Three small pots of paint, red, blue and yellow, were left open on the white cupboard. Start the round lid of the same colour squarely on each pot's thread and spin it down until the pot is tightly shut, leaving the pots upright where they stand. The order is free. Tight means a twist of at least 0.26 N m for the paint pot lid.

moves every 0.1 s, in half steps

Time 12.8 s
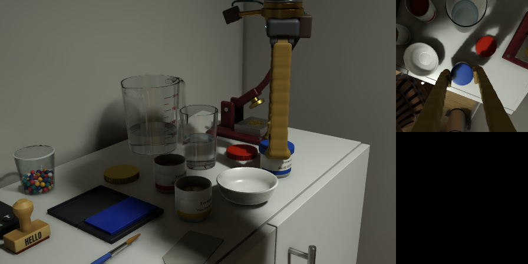C519 R534577446500600500506500600060

hold
hold
hold
R500512500
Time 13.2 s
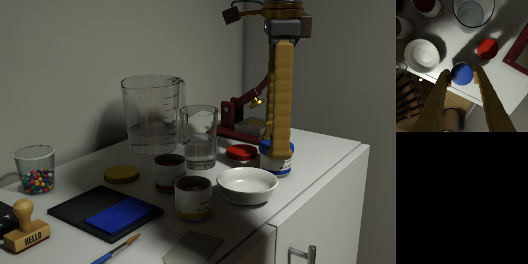C519 R534577446500600500502500600060

R500522498
R500530496
R502536496500502500500
R502540496500510500500
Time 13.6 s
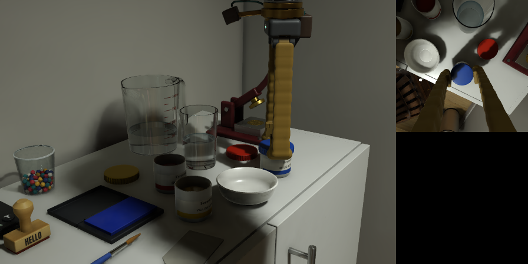C519 R534577446500600500502500600060

R502544496500520500500
R502546496500524500500
R500500500500496500500
hold
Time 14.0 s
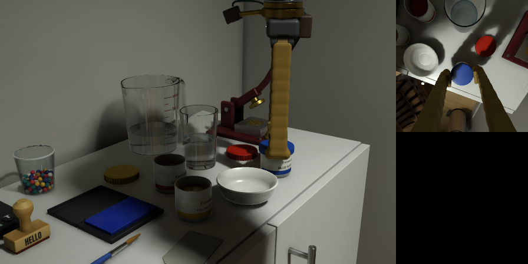C519 R534577446500600500509500600060

hold
hold
hold
R500512500
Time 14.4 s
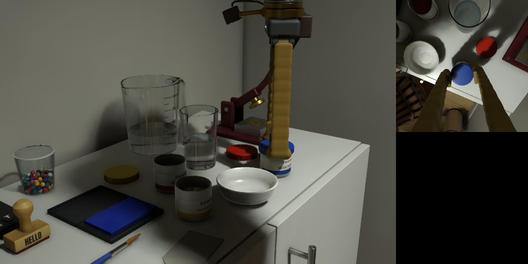C519 R534577446500600500507500600060

R500522498
R500528498
R502536496500502500500
R502540496500510500500
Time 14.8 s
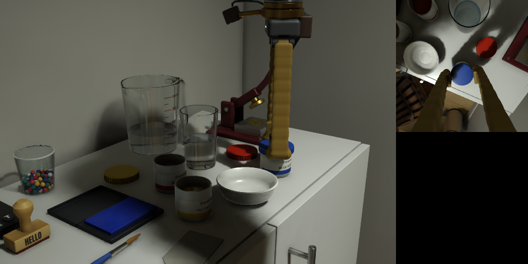C519 R534577446500600500507500600060

R502542496500520500500
R502544496500524500500
R502544496500522500500
R500500500500496500500
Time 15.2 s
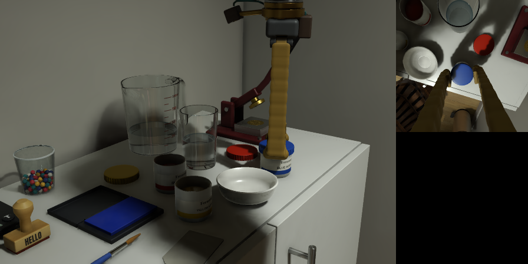C519 R534577446500600500521500598060

hold
hold
hold
hold
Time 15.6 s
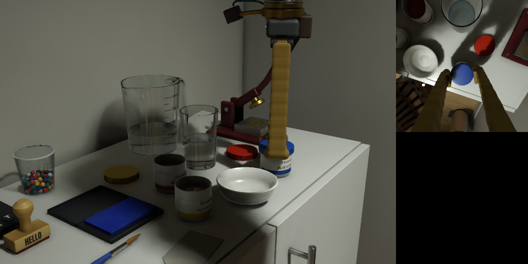C519 R534577446500600500515500599060

hold
R500500500500500500520
hold
hold
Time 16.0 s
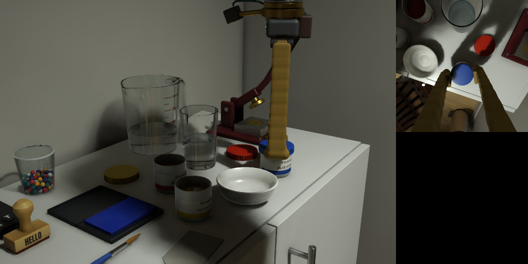C519 R534577446500600500515500599060

hold
hold
hold
hold
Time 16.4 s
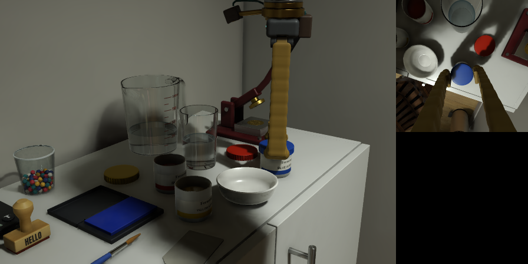C519 R534577446500600500515500599063

hold
hold
hold
hold
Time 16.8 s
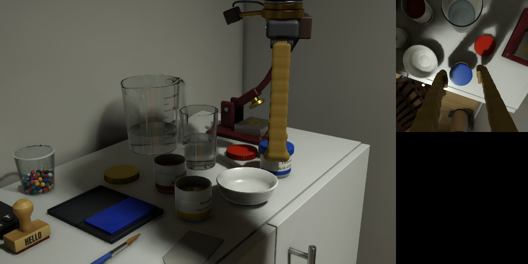C519 R534577446500600500515500599080

hold
hold
hold
R500478500
